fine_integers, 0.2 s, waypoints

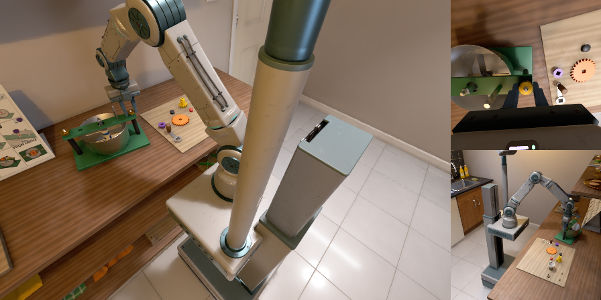R 577 88 144, 1 -1 -100, -17 -99 1, 28. Base. Camera -166 336 678, 43 -52 -74, -72 -69 6
57665,8799,14444,31212,-2648,195,2836,0,0,0

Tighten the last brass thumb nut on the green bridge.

57628,8717,14436,29626,-10260,321,35,-1,1,1
